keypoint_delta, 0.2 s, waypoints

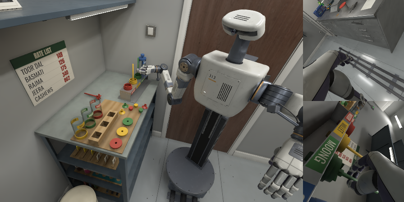R -72 571 1172, -97 -4 26, -25 -9 -96, 6, tips 15 35 124, 24 55 126, 6 57 125, -10 43 56, -22 42 51. L 404 447 235, 0 100 0, 70 0 72, 96, tips 15 12 123, 21 -106 124, 4 -106 125, -13 -107 122, -28 -104 102. Base. Camera 1589, 4 61 79, 100 -7 0

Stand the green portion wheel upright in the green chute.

R500505500499499495501501505t501509497i499495498m500496498r500500500l500500500 B500500500
